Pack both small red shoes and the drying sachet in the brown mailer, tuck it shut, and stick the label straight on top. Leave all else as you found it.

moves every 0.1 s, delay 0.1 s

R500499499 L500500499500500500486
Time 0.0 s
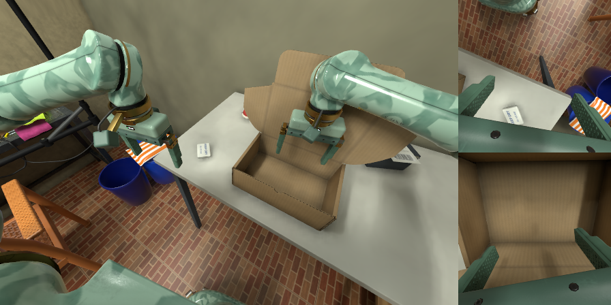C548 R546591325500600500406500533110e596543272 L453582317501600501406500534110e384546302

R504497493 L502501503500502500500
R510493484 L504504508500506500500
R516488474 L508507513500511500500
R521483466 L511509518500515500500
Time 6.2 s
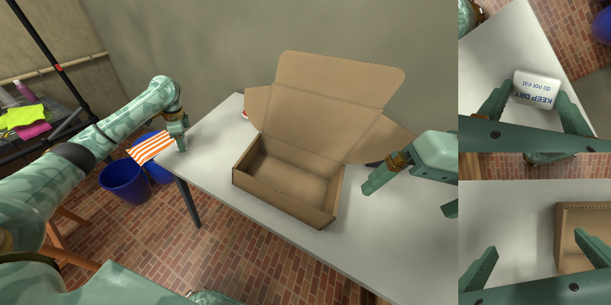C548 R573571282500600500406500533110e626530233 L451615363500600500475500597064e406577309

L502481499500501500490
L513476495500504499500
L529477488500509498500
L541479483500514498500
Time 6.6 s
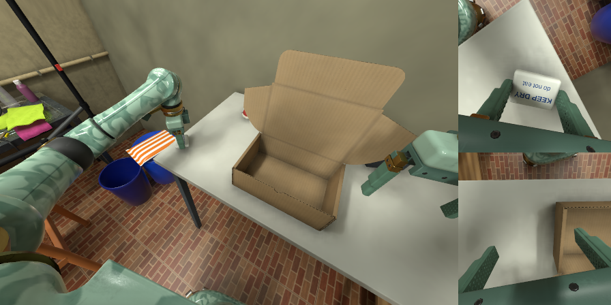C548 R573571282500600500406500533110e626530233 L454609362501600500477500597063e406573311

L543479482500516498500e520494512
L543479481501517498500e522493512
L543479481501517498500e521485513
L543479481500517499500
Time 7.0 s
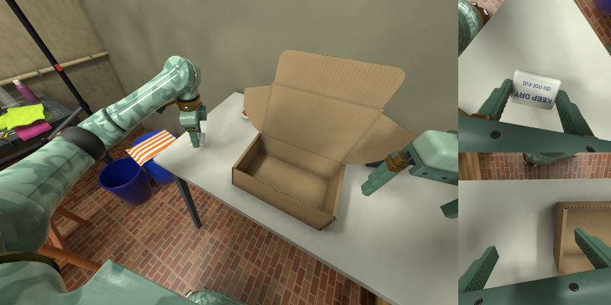C548 R573571282500600500406500533110e626530233 L474599353504600501503499600063e416568317

L543479481500517499500
L543479481500517499500e528480513
L542480480501516500500
L542482480501515501500
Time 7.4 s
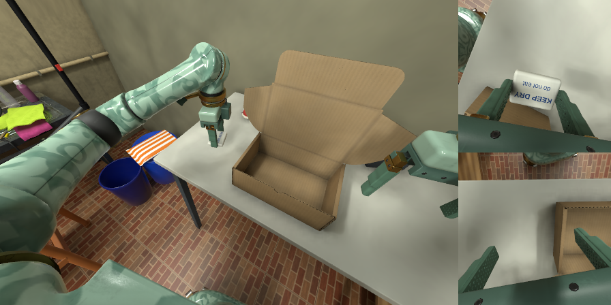C548 R573571282500600500406500533110e626530233 L493590345504600501528498596063e428559323

L544485480500514501500e538480507
L543492481500512501500
L541500482500510502500
L533507486500508501500
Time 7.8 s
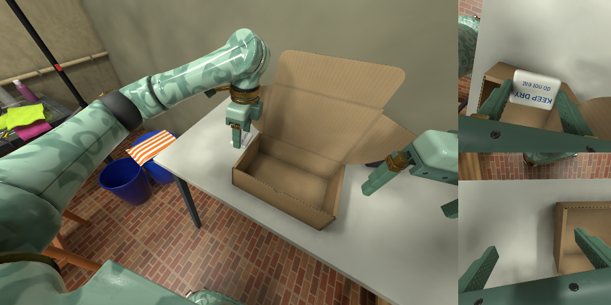C548 R573571282500600500406500533110e625530233 L511586337502600500546499589063e445553324

L522509490500505501500
R499499500 L511508495500503500500
L504503498500501500500
hold
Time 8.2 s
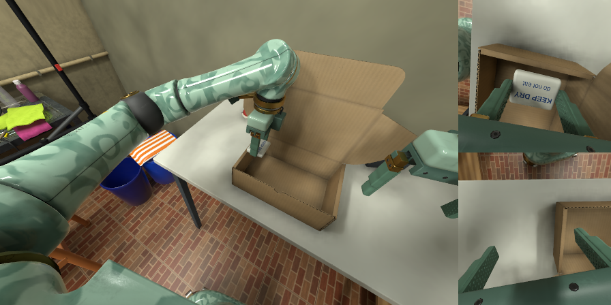C548 R573571282500600500406500533110e625530233 L520589333500600500553500585063e451555323

hold
L504507498
L508516497
L506526498
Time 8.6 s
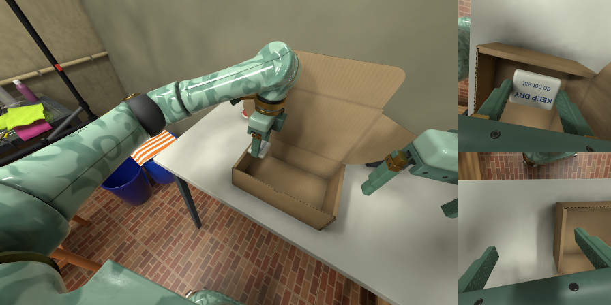C548 R573571282500600500406500533110e626530233 L521591333500600500552500585063e453557323

L502533499e502531492
L500536499
L500533499
L500525499
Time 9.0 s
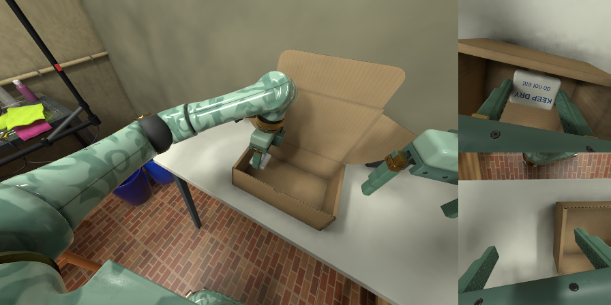C548 R573571282500600500406500533110e625530233 L522604333500600500552501585063e454567320

L500517499
L500513499
L499511499
L499506500500501500500
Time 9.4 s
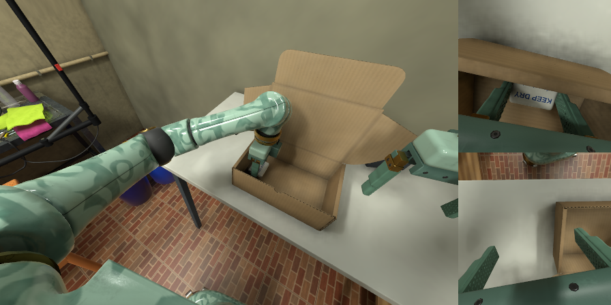C548 R573571282500600500406500533110e625530233 L522613333500600500552500585063e453574318

hold
hold
L500499499500500500517
hold
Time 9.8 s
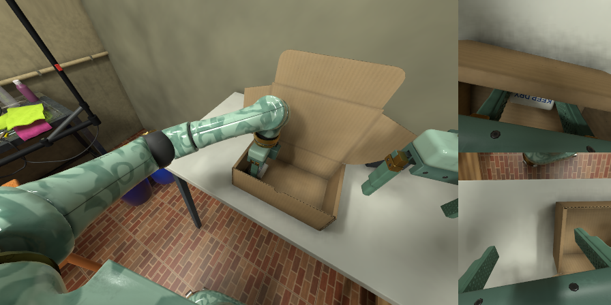C548 R573571282500600500406500533110e625530233 L522614333500600500553500585066e453575317

hold
hold
L500498500
L500488500
L500476499
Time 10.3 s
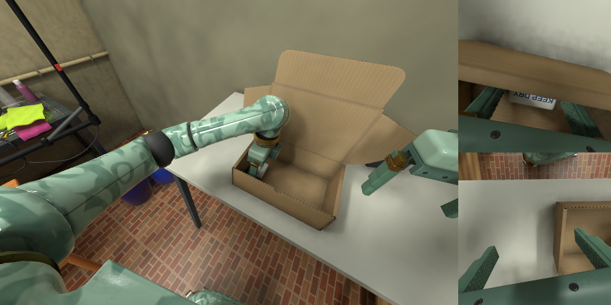C548 R573571282500600500406500533110e625530233 L522613333500600500553500585080e453573318

L500464497
L499455496e500468510
L492452496e493465510
L483453499e485463511
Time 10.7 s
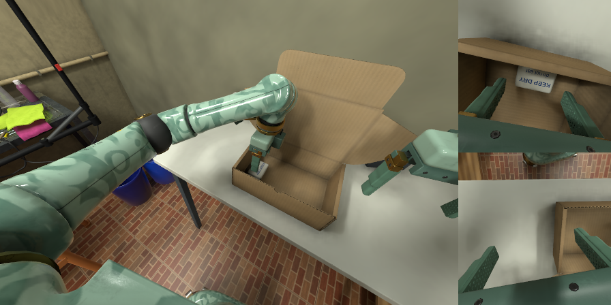C548 R573571282500600500406500533110e625530233 L522597331500600500553500585080e452560322

L474457504
L467461509499499500500e469462507
L463465513e465465504
L461468514e464467501
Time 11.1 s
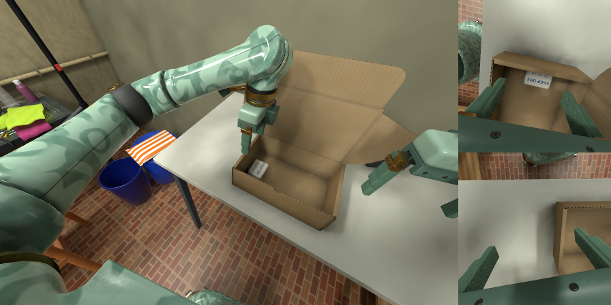C548 R573571282500600500406500533110e625530233 L512582333500600500553500585080e443548325

L460471516e465470498
L459471518
L458472517e468475493
L458473517e469475491
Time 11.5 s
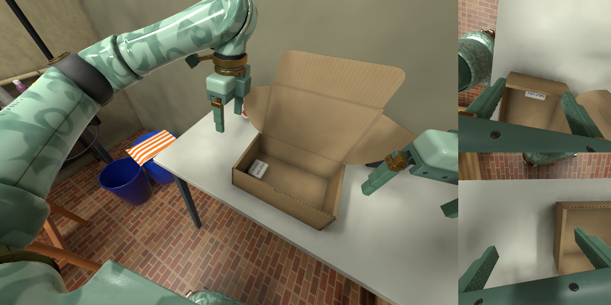C548 R573571282500600500406500533110e625530233 L493567341501600500553500585080e425534323

L459473518e471475489
L459474518e473474487
L459473517e477475487
L459473516e479478485
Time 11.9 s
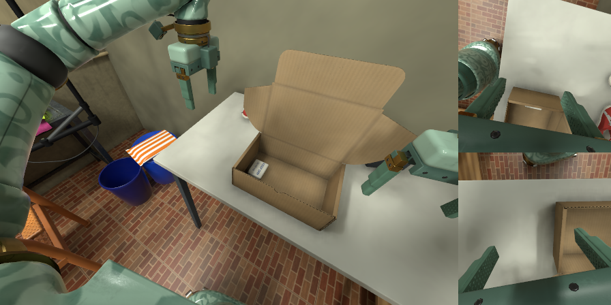C548 R573571282500600500406500533110e625530233 L476556349500600500553500585080e412523318

L461474515500500501500e482478485
L465476514e488481488
L474482511e492485490
L483487507e495487492
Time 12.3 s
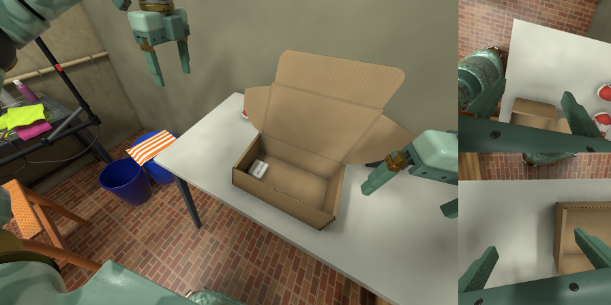C548 R573571282500600500406500533110e626530233 L460545355500600500553500585080e407515313

L491493503
hold
hold
hold
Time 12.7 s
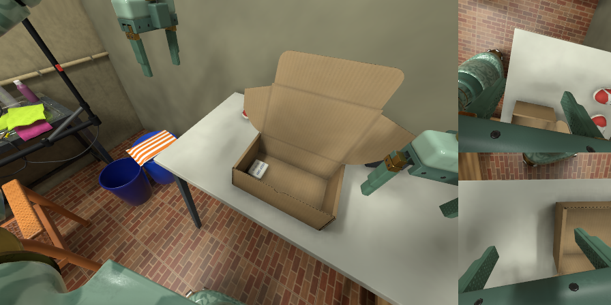C548 R573572282500600500406500533110e626530233 L457543357500600500553500585080e406514312

hold
R500500499 L500500499
hold
Re500499499 Le499498499
Re500498498 Le499496499
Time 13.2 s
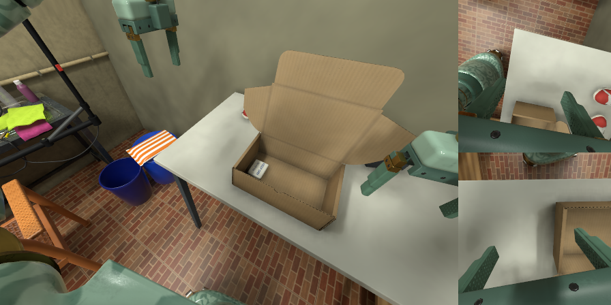C548 R573572282500600500406500533110e626530233 L457544357499600500553500585080e406513312

Re499497498 Le499496499
Re499497498 Le499497500
R500501500e499496498 L500501500e499496499
Re499495497 Le499495499
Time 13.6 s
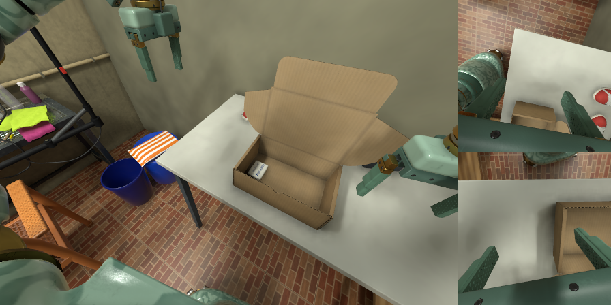C548 R574577284500600500406500533110e626533235 L457548359499600500553501585080e406516313

Re499495497 Le498495499
Re498493496 Le498493498
Re498494496 Le498493498
Re498493496 L500500499e498492498
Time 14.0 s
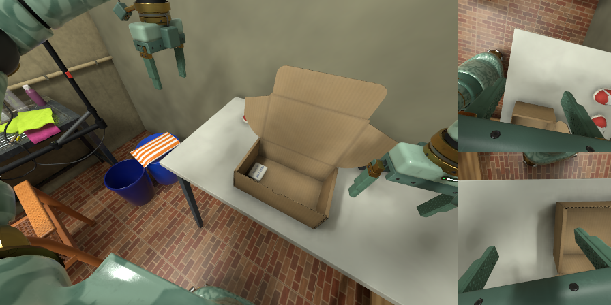C548 R575584287500600500406500533110e626538236 L458555362499600500553501585080e407520316

Re498492496 L500501499e498492498
Re498491496 Le498491497
Re498492496 Le499491498
Re497493496 Le499492498
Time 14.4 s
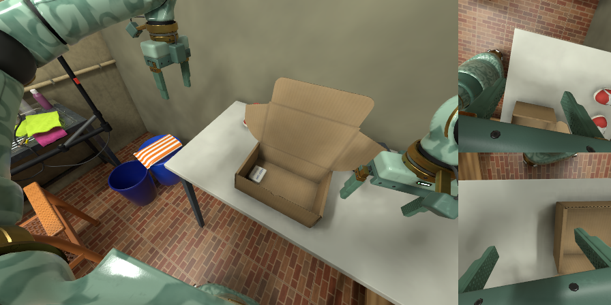C548 R576592290500600500406500533110e626542238 L460563365499600500553501585080e407524318

Re497492496 Le499491498
Re497491496 Le499491497
Re497491496 Le499491497
Re497491496 L500499499e499490497
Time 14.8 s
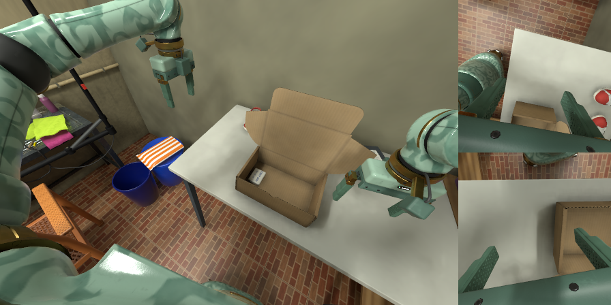C548 R577599293500600500406500533110e626547239 L460571368499600500553501585080e408529320

Re497491496 Le499490497
Re497491496 Le500490497
Re496491496 Le500490497
Re496490496 Le500489497
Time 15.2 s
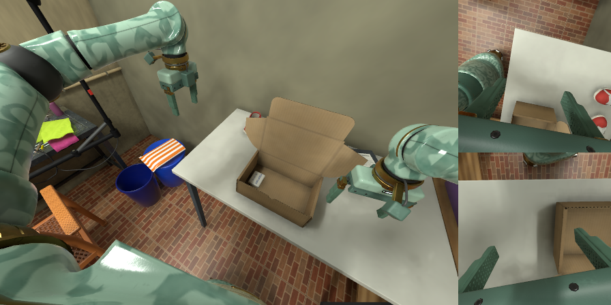C548 R578610296500600500406500533110e625552241 L462581371499600500553501585080e409534322

Re496489496 Le500488497
R501500499e496489496 Le500488497
Re496490497 Le500488497
R500499500e496491497 L500499499e501489498
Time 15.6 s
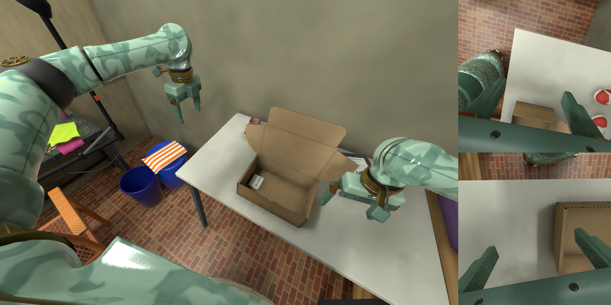C548 R579620299500600500406500533110e624557242 L462591373499600500553501585080e411539323

Re496490498 Le501490498
Re496490498 Le501491498
R500499499e497492498 Le501492498
Re497494498 Le500493499
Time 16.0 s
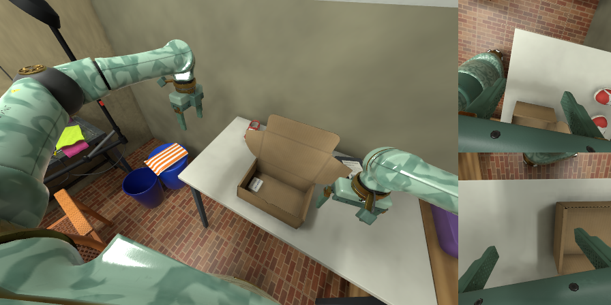C548 R580628300500600500406500533110e623562243 L463599375500600500553501585080e412543324

Re498495499 Le500494499
Re498495499 L499498500e500494499
R500499499e498496499 Le500495499
Re499496499 L500498499
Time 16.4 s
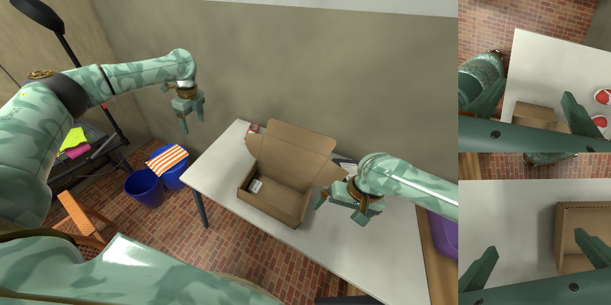C548 R580632301500600500406500533110e623564243 L463603375499600500553501585080e412545324

hold
hold
hold
hold
hold
